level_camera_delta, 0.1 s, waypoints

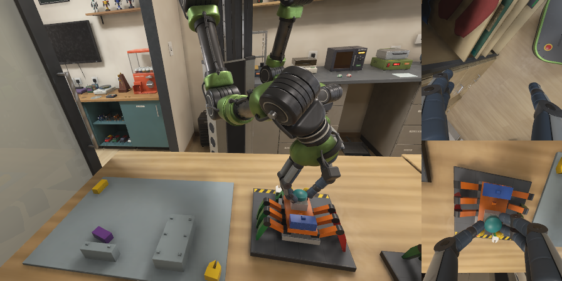R 177 342 348, -7 100 2, -100 -7 -5, 23, tips 0 -20 145, 12 20 147, -12 20 147. L 473 514 804, 19 91 -38, -40 42 81, 126, tips 0 75 145, 12 -74 147, -12 -74 147. Base. Camera 1312, -4 48 87, 100 8 0

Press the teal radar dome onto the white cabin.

R500500500500500500505t500499499i500503499m500503499 L500500499 B500500500
